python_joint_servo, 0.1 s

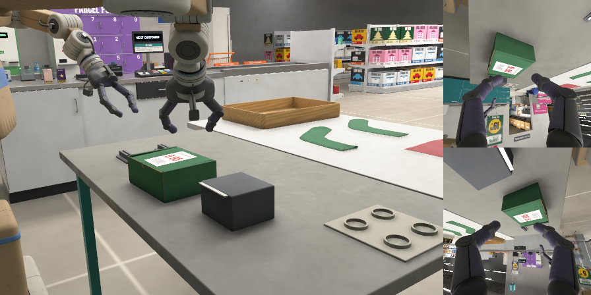R joints 89 56 -91 113 -48 2 -5, 436 -180 191, 29 57 -77, -89 46 0, 59, tips 0 -38 146, 0 38 147. L joints 103 54 -113 120 -35 -4 5, 422 166 188, 33 -55 -76, 86 51 0, 50, tips 0 34 146, 0 -33 147. Torso joints 528. Base. Camera 27 -927 358, 53 81 -24, 83 -55 -3
right.servo_j([1.558, 0.975, -1.596, 1.978, -0.838, 0.030, -0.089])
right.gripper.move(0.059)
right.move_thumb(0.000, -0.038, 0.146)
right.move_index(0.000, 0.038, 0.147)
left.servo_j([1.806, 0.934, -1.972, 2.098, -0.613, -0.071, 0.082])
left.gripper.move(0.050)
left.move_thumb(0.000, 0.034, 0.146)
left.move_index(0.000, -0.033, 0.147)
torso.move(0.528)
base.move(0.000, 0.000, 0.000)

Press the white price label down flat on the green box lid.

right.servo_j([1.559, 0.973, -1.597, 1.976, -0.839, 0.030, -0.089])
right.gripper.move(0.060)
left.servo_j([1.824, 0.961, -1.970, 2.114, -0.638, -0.071, 0.096])
left.gripper.move(0.051)
left.move_index(0.000, -0.034, 0.147)
